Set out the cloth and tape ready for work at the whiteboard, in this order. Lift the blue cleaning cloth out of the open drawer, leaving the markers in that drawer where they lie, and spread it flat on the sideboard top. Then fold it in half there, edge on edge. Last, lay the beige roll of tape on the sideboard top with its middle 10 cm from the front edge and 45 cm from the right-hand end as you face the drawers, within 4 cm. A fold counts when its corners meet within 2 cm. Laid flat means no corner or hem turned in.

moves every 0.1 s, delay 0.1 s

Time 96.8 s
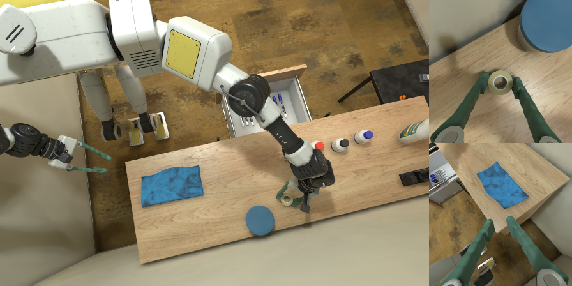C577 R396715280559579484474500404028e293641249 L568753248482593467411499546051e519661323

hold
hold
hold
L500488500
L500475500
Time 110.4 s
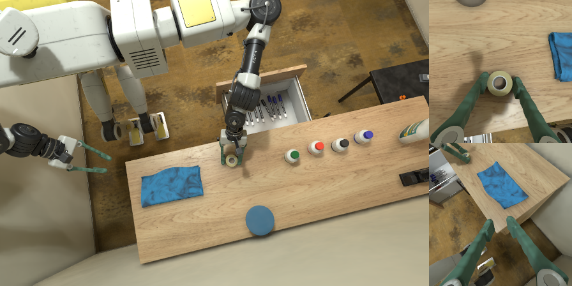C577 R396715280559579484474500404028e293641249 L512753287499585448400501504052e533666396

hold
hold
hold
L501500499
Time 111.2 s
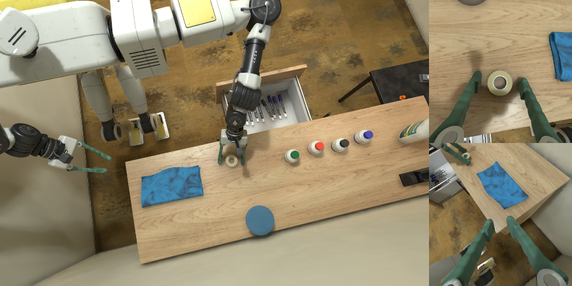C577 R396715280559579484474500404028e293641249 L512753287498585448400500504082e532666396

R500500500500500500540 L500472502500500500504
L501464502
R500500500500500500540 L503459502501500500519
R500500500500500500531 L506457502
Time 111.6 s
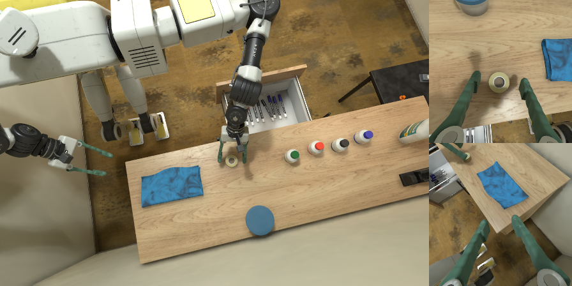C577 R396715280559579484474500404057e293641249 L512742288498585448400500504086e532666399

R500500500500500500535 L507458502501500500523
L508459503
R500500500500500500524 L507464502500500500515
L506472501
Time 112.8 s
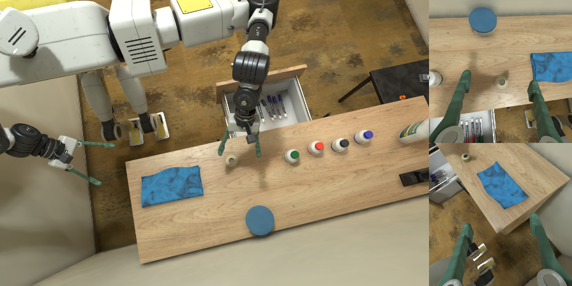C577 R396715280559579484474500404124e293641249 L516715289498585448400500504124e532664398

hold
hold
hold
hold
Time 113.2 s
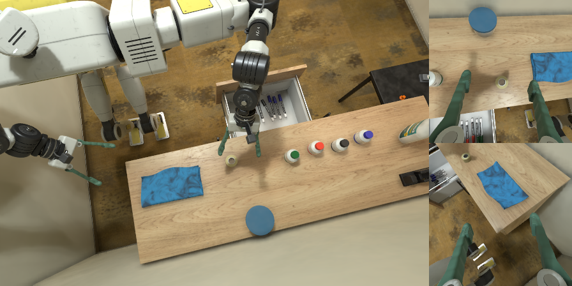C577 R396715280559579484474500404124e293641249 L516715289498585448400500504124e532664398

done
